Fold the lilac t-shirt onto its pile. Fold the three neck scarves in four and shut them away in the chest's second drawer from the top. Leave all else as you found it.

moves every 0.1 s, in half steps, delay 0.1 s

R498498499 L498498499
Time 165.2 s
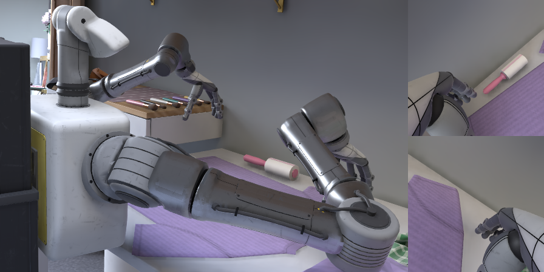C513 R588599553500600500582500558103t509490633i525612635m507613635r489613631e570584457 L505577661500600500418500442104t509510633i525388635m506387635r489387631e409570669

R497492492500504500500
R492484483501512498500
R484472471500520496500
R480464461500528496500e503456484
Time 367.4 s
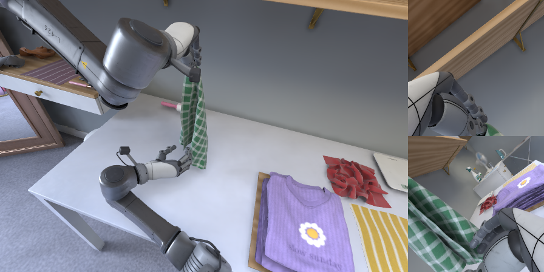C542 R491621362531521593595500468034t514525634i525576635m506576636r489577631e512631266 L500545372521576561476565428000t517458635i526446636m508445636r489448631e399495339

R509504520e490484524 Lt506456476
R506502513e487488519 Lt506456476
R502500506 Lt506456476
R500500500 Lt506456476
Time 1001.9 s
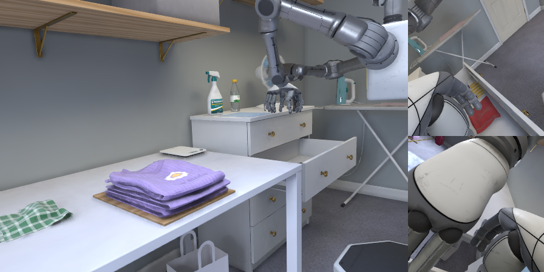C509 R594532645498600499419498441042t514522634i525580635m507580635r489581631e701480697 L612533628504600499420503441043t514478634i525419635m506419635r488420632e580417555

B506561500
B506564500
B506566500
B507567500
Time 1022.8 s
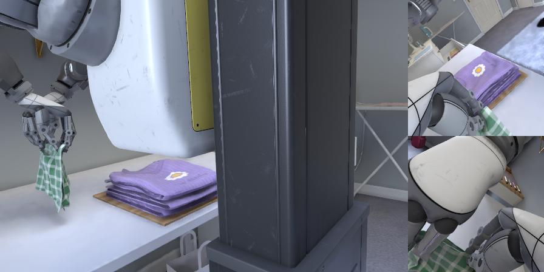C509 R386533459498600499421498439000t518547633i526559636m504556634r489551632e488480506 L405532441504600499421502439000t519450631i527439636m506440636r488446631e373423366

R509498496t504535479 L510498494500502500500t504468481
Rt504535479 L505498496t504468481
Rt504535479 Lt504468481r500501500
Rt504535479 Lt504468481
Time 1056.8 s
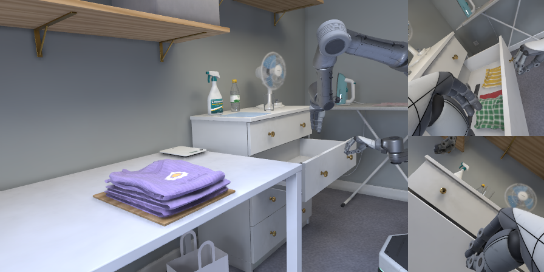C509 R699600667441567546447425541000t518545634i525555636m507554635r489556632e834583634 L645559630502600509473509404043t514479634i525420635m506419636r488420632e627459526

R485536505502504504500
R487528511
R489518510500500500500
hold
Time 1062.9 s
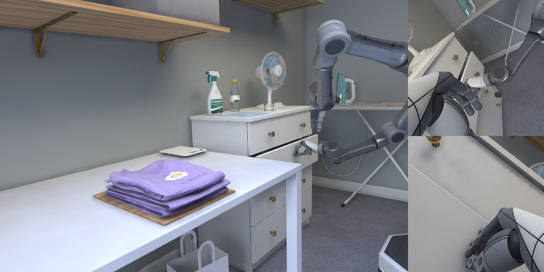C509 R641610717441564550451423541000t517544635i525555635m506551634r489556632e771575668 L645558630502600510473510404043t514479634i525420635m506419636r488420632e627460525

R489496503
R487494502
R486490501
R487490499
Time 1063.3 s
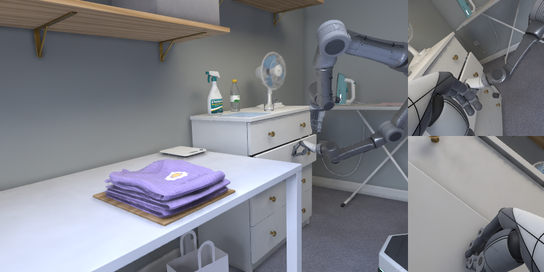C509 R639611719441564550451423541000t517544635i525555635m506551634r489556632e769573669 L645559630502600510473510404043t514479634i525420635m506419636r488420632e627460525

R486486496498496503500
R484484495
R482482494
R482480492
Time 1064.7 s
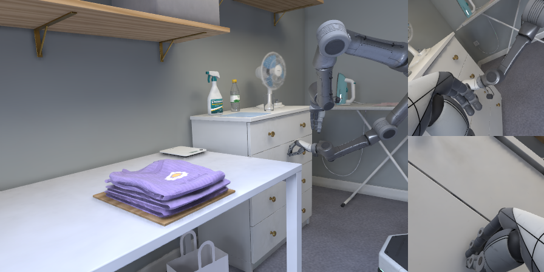C509 R634611724441564549451423541000t518545634i525556635m506554635r489556632e762569672 L645558630502600510473510404043t514479634i525420635m506419636r488420632e627460525

R492474474
hold
R492476474
hold
R495478474
R503478472
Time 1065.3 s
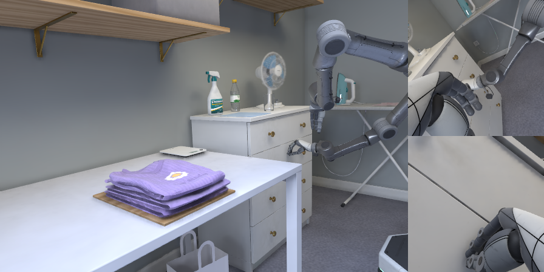C509 R634610723441564549451423541000t518545634i525556635m506554635r489556632e762569672 L645558630502600510473510404043t514479634i525420635m506419636r488420632e627460525

R513480466501498503500
R522482462
R529484459499498502500t501502499
R529482459
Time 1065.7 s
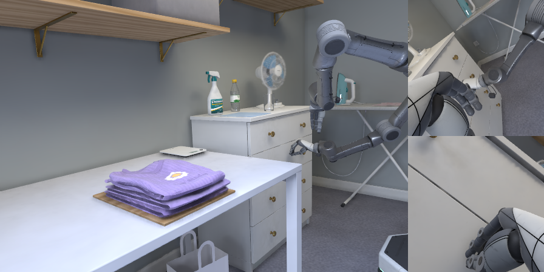C509 R638610721442564550450424541000t518545634i525556635m506554635r489556632e767572670 L645558630502600510473510404043t514479634i525420635m506419636r488420632e627460525

R529482459
R531486463
R530494469
R524496475
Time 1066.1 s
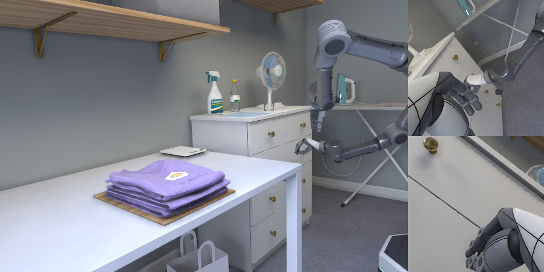C509 R644606714441564549450424541000t518545634i525556635m506554635r489556632e776578665 L645558630502600510473510404043t514479634i525420635m506419636r488420632e627460525

R517496482
hold
R503498495
hold
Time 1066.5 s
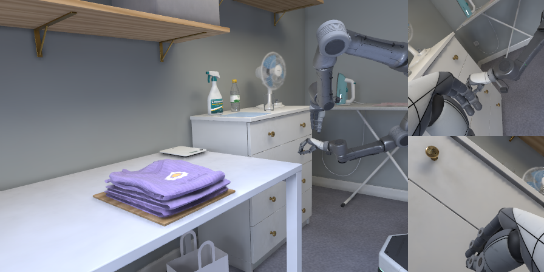C509 R648606711441564549450423541000t518545634i525556635m506554635r489556632e780580663 L645558630502600510473510404043t514479634i525420635m506419636r488420632e627460525

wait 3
R502502497
R504504498
hold
hold
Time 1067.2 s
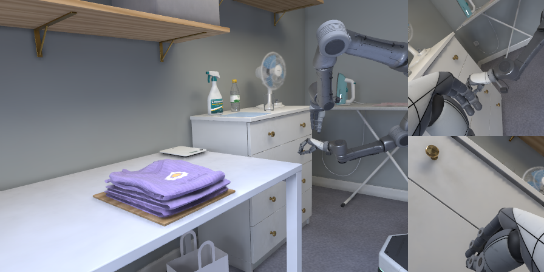C509 R648606711441564549450423541000t518545634i525556635m506554635r489556632e780579663 L645558630502600510473510404043t514479634i525420635m506419636r488420632e627460525

hold
R507492492500498500500t500499500i500501501m501504501r500504501 Lt500503500i500497500m500498500r500497500
R512486488498496499500t496479503i503522504m501521504r500519504 Lt499506500i500493500m500494500r500493500
R515480486498494496500t493455501i502545502m501548503r500543503 Lt499509500i500491500m500491500r501490500
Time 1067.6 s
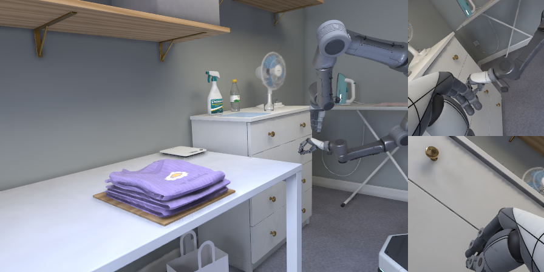C509 R648605710441564548450424540000t517543634i525557636m507556636r489558632e780580663 L645558630502600510473510404046t513480634i525418635m506418636r488418632e627460525

R521474484498492496500t492451498i500544499m500549499r500544500 Lt498510500i500490500m500490500r501489500
R523472481498492496500t495467496i497534495m499531497 Lt498511500i500489500m500489500r500490500
R523474481497492494500m499515497r500515497 Lt498511500i500489500m500489500r500490500
R522472483497494494500i499507498r500510497 Lt498511500i500489500m500489500r500490500
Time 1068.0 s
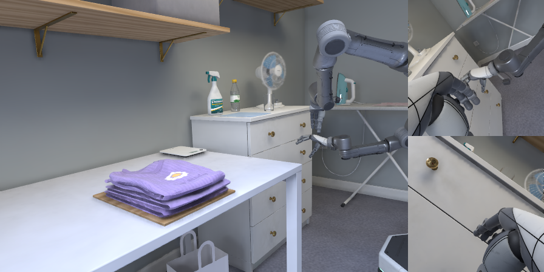C509 R652600707441568543445426539100t509492634i525609636m507608636r489605634e786582660 L645558630502600510473510404072t511493634i525405636m507405636r489404632e627460525

R522472485498494496500 Lt498510500i500490500m500490500r500489500
R522472485498492496500r500503499 Lt498510499i499491500m500490499r500489499
R522472485497492494500 Lt499508499i500492500m500491500r500491499
R521472484497494494500
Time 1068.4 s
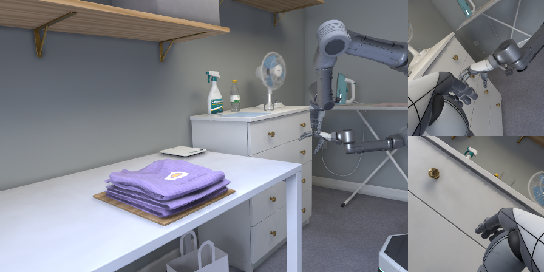C509 R657595703441572538439430538103t509490633i525612635m506612636r489613631e792581662 L645558630502600510473510404100t509507634i525391635m507391635r489390631e627460525

R521472484498492496500 Lm500498500r500498500
R522474483498492496500
R522474483497492494500
R522474483497492494500
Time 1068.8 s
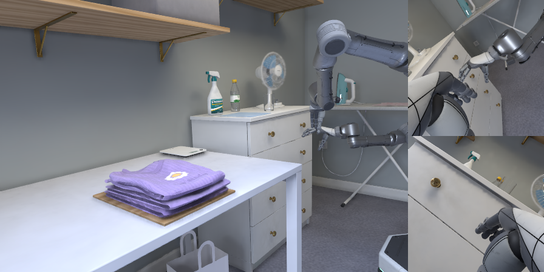C509 R661589700442575533435433536103t509490633i525612635m506612636r489613631e798578670 L645558630502600510473510404104t509510633i525389635m507388636r489387631e627460525

R521476484496492495500
R522476483496492495500
R522476483497492494500
R518474485498488492500
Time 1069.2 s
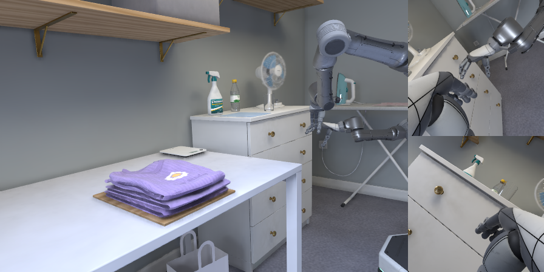C509 R666583696443578527430437534103t509490633i525612635m506612636r489613631e802573677 L645558630502600510473510404104t509510633i525389635m507388636r489387631e627460525

R515472490498486492500
R514472492498484492500
R514472492498484492500
R514472492499484490500
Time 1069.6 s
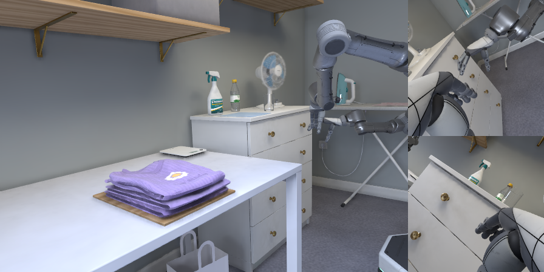C509 R669576694446581520423442527103t509490633i525612635m506612636r489613631e805565688 L645558630502600510473510404104t509510633i525389635m507388636r489387631e627460525

R512472491499482490500 L503504495
R512470491498482492500e475430562
R514470492498484492500
R514472492499484490500
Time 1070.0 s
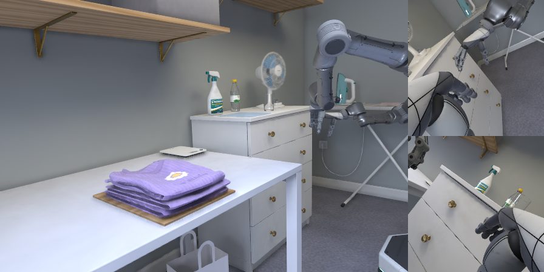C509 R671570693449585513417447518103t509490633i525612635m506612636r489613631e807552700 L645558630502600510473510404104t509510633i525389635m507388636r489387631e627460525

R512472491499482490500
R512472491496482491500
R514472492496484491500
R514472492499484490500
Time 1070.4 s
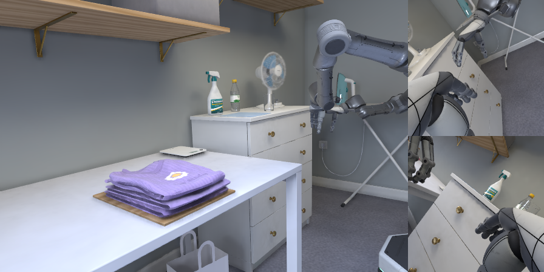C509 R674563691454588506412453508103t509490633i525612635m506612636r489613631e808538709 L645558630502600510473510404104t509510633i525389635m507388636r489387631e627460525

R513472489499482490500
R512472491498484492500
R514474492498484492500
R511480493498486492500
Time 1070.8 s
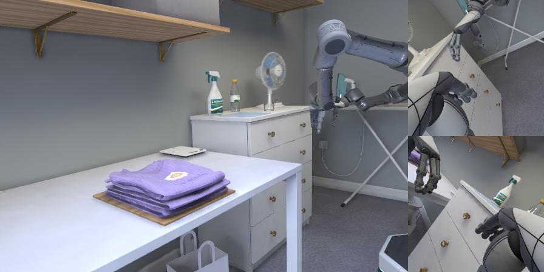C509 R676556690459591500409459497103t509490633i525612635m506612636r489613631e809523715 L645558630502600510473510404104t509510633i525389635m507388636r489387631e627460525

R509486493500490493500
hold
R504500493498498499500
hold
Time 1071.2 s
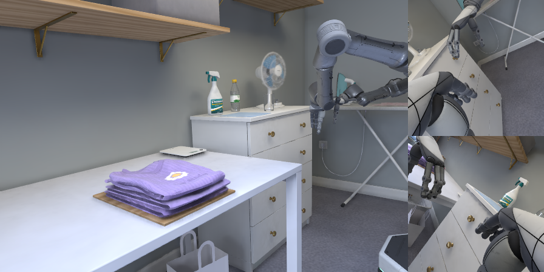C509 R678553689462593497408462492103t509490633i525612635m506612636r489613631e809513718 L645558630502600510473510404104t509510633i525389635m507388636r489387631e627460525

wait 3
R503506495
R504508493
hold
R503506495
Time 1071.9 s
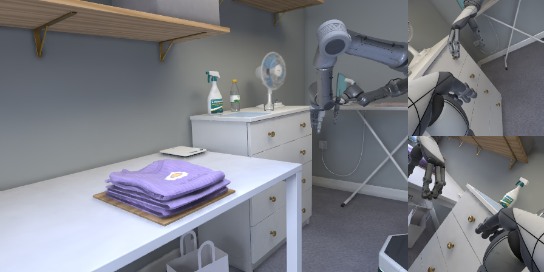C509 R678554689462593497408462492103t509490633i525612635m506612636r489613631e809513718 L645558630502600510473510404104t509510633i525389635m507388636r489387631e627460525

hold
hold
hold
hold
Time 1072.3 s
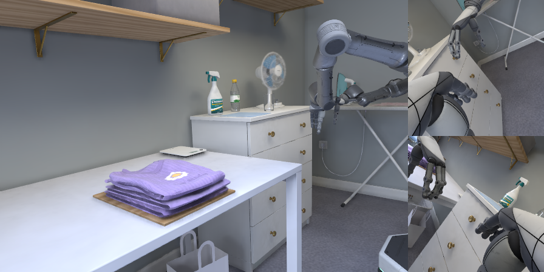C509 R678554689462593497408462492103t509490633i525612635m506612636r489613631e809513718 L645558630502600510473510404104t509510633i525389635m507388636r489387631e627460525

hold
hold
hold
hold
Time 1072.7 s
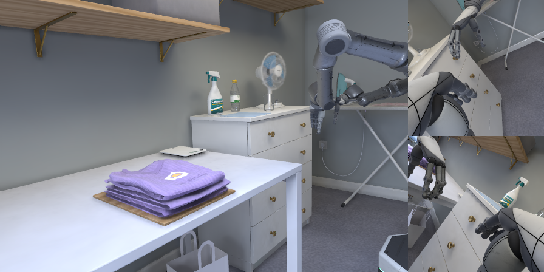C509 R678554689462593497408462492103t509490633i525612635m506612636r489613631e809513718 L645558630502600510473510404104t509510633i525389635m507388636r489387631e627460525

done
